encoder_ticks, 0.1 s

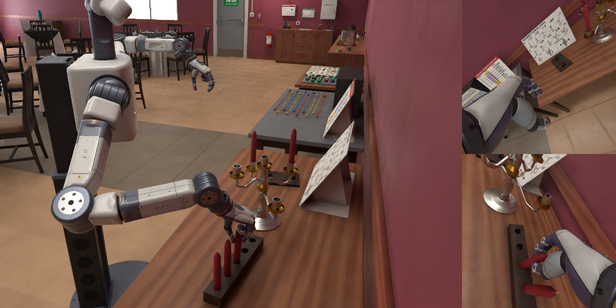R joints -23 51 23 110 64 -61 -15, 423 -459 125, 0 0 -100, 97 26 0, 13, tips 15 32 124, 23 60 125, 6 61 125, -9 40 61, -20 39 55. L joints 38 105 -32 120 106 -54 -4, 429 400 373, 0 0 -100, -91 42 0, 55, tips 15 -12 125, 24 -82 125, 6 -82 126, -10 -40 66, -21 -39 59. Torso joints 719. Base. Camera 223 -1291 769, 19 90 -40, 98 -20 2
1789,2628,2312,3298,2773,1350,1879,13,15,32,124,23,60,125,6,61,125,-9,40,61,-20,39,55,2486,3238,1685,3412,3256,1435,1997,55,15,-12,125,24,-82,125,6,-82,126,-10,-40,66,-21,-39,59,719,0,0,2048

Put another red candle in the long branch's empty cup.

1789,2629,2314,3300,2773,1348,1881,0,16,40,122,23,55,123,6,56,123,-9,40,60,-20,39,54,2486,3238,1685,3412,3256,1435,1997,55,15,-12,125,24,-82,125,6,-82,126,-10,-40,66,-22,-39,59,719,0,0,2048
